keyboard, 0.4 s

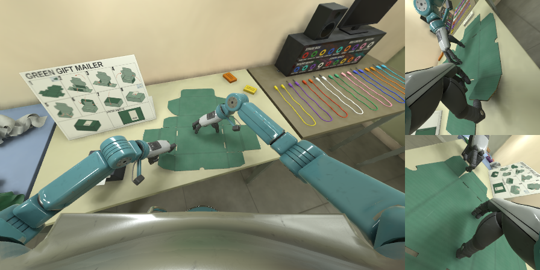R 21 550 378, -2 100 8, -100 -2 1, 90, tips 11 -6 124, 21 99 126, 4 99 125. L -167 531 238, -15 98 11, -76 -4 -64, 29, tips 16 -16 107, 16 -78 108, 6 -44 74. Base. Head 0 57. Camera 566, 0 84 54, 100 0 0

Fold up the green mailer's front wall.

R> x16 thumb 3 1 0 index 0 -1 0 L> a18 r7 s4 i1 l6 x3
